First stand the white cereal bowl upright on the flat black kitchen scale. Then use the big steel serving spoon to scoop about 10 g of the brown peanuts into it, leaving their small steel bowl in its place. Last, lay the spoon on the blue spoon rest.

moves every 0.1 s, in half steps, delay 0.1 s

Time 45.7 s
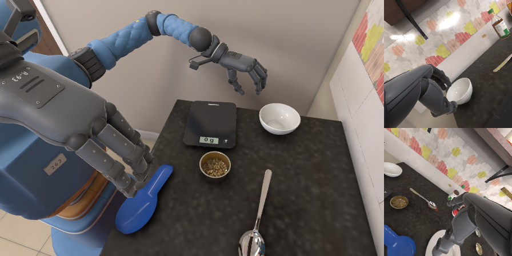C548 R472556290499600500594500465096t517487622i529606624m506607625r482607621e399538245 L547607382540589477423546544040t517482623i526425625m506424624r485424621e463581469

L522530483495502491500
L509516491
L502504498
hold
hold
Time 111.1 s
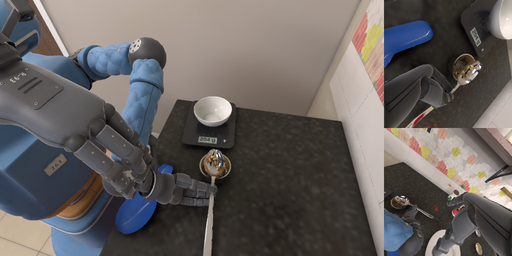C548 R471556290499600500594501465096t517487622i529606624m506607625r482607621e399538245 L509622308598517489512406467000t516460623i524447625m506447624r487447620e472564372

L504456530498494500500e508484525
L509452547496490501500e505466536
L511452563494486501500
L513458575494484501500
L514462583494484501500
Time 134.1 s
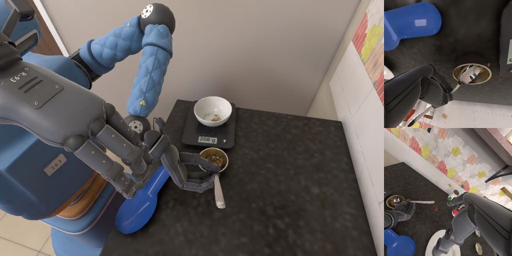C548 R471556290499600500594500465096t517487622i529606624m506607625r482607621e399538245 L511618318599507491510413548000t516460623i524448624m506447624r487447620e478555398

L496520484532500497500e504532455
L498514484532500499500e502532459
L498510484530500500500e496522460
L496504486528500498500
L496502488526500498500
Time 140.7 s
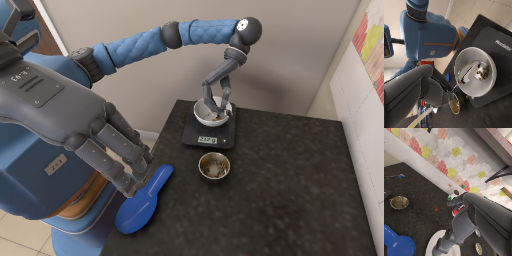C548 R471556290499600500594500465096t517487622i529606624m506607625r482607621e399538245 L520606365511578438599488503000t517459623i524446624m506447624r487448619e483581438

hold
hold
L498482500
L498464498
L495446495498496498500t502473487m500508496r500502499
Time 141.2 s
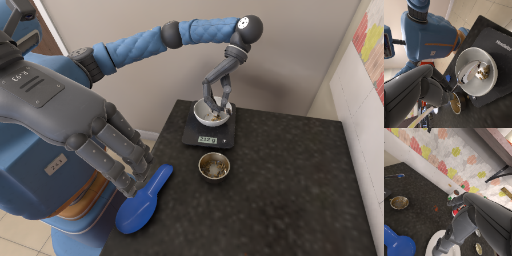C548 R472556290499600500594501465096t517487622i529606624m506607625r482607621e399538245 L520604365510578438599488502000t517459623i524446624m506447624r487448619e483581438

L494434489493492495500e497474494
L491436469484482488500e490476514
L489448449475470481500
L486464441472464476500
L483476438472462474500
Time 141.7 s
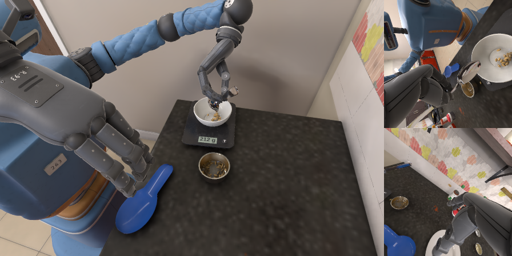C548 R471556290499600500594500465096t517487622i529606624m506607625r482607621e399538245 L519589356530566432595479522000t517459623i524447624m506447624r487447619e481575441

L479486436474464471500
L476494435475464469500
L474502433477462467500e490492516
L472506433481464466500e492466501
L472508443486472472500e498460484
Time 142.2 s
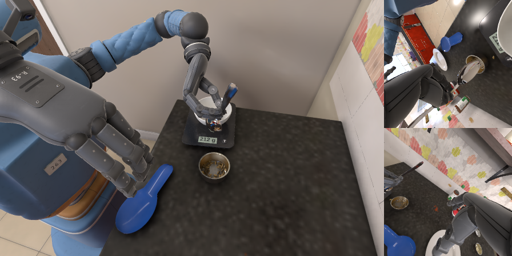C548 R471556290499600500594501465096t517487622i529606624m506607625r482607621e399538245 L515587338570537438572463559000t517459623i524447624m506447624r487447619e477576450

L475510453489480477500e504474475
Re504504499 L478512457491482479500e513486466
L480518456493482481500e522506454
L479524454493480479500e534538443
L479528454493480479500e539562432
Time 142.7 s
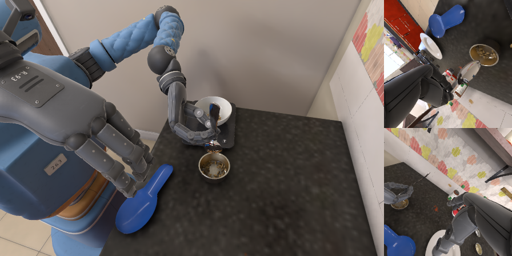C548 R471556290499600500594500465096t517487622i529606624m506607625r482607621e399538245 L511590325587515452549456575000t517459623i524447624m506447624r487447619e479570442

L485530466494484485500
L491522481497492490500
L493512493499496494500m500508495r500502499
hold
hold
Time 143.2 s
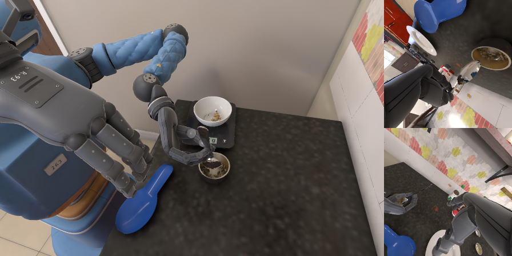C548 R471556290499600500594500465096t517487622i529606624m506607625r482607621e399538245 L508596319592504462536454581000t517459623i524447624m506447624r487447619e485580431

hold
hold
hold
L500498502
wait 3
L501510506492506499500
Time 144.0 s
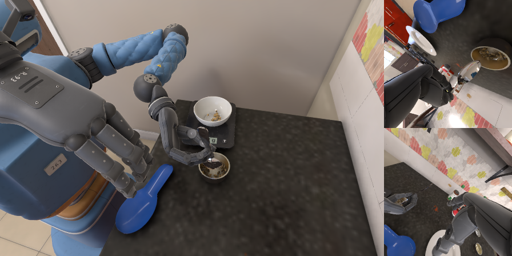C548 R471556290499600500594500465096t517487622i529606624m506607625r482607621e399538245 L508597319592504462536454581000t517459623i524447624m506447624r487447619e485581431

L503522510486510500500
L504528512482506503500r499501500
L501526510482502505500
L501524506488500504500
L498522502494500501500
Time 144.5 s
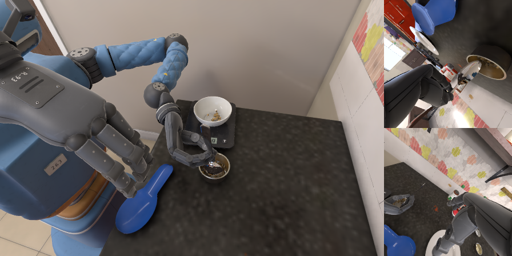C548 R471556290499600500594501465096t517487622i529606624m506607625r482607621e399538245 L509604321590501457541466585000t517459623i524447624m506447624r487446620e484591437

L498522502r500503499
L498520502
L499512504504500499500
L501506508510500499500
L501506510514500496500
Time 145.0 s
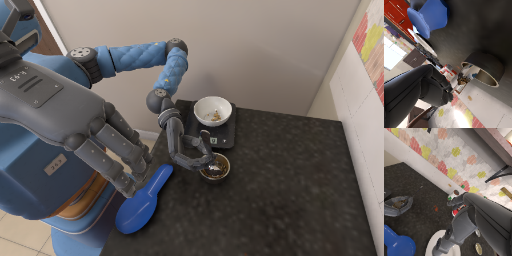C548 R471556290499600500594500465096t517487622i529606624m506607625r482607621e399538245 L510608322590500457540466585000t516460623i524447624m506447624r487447620e484596438

L503506510514500496500
L501506510514498498500
L502506512514498498500
L501504510514500496500
L501504510514500496500
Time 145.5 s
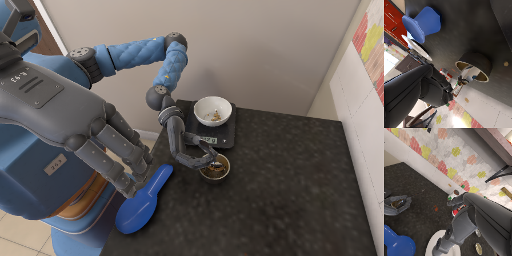C548 R471556290499600500594501465096t517487622i529606624m506607625r482607621e399538245 L511609324590502457539454580000t516460623i524447624m506447624r487446620e484591438

L501504510514500496500
L501504508514500496500
L501504504518498495500
L498506498521498493500
L495506497521500493500
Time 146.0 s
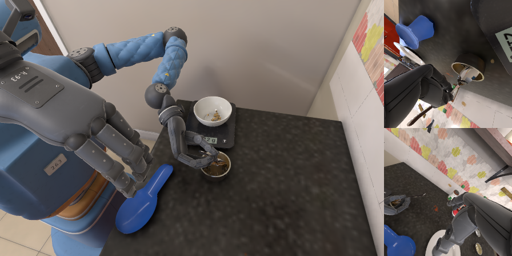C548 R471556290499600500594500465096t517487622i529606624m506607625r482607621e399538245 L511611326591504458536441572000t516460623i524447624m506447624r487446620e484586437

L495508495521500493500
L494510487525500492500e506466459
L491512479529500490500
L491512477531500489500
L491516479531500489500
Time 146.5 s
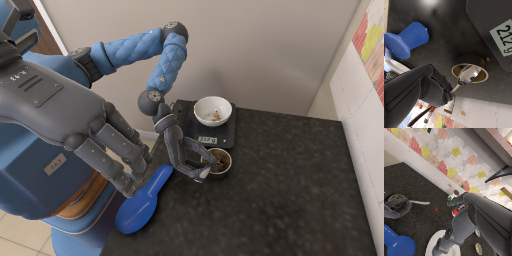C548 R471556290499600500594500465096t517487622i529606624m506607625r482607621e399538245 L510615322591507459530422555000t516460623i524447624m506447624r487446620e485578428

L491516481529500490500
L491518481529500490500t505473487r500504498
L491520483531500490500
L492518485531500490500
L492514485531500490500
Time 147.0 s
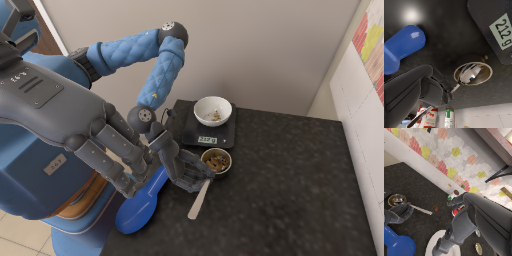C548 R471556290499600500594500465096t517487622i529606624m506607625r482607621e399538245 L508621317592509461521407529000t517460623i524447624m506447624r487447620e486572411

L494508485529500490500
L494504487527500490500
L492502489525500492500
L492496485518500495500
L491490483512500496500
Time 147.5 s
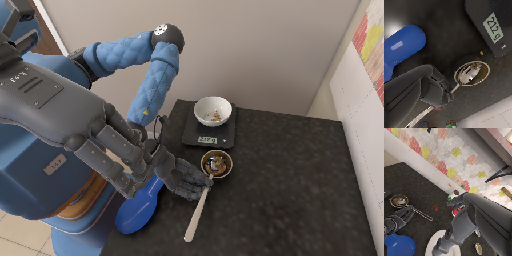C548 R471556290499600500594500465096t517487622i529606624m506607625r482607621e399538245 L507623313593511464513401504000t517460623i524447624m506447623r487447620e483567396

L491490483517500493500
L494494485527500490500
L494496489533500487500e476484447
L495492495534500487500
L498492498521500493500
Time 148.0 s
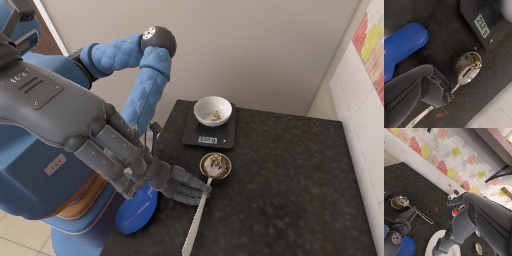C548 R471556290499600500594501465096t517487622i529606624m506607625r482607621e399538245 L505622308593511466505402481000t517460623i524447624m506447623r487447620e478564384

hold
hold
hold
hold
hold
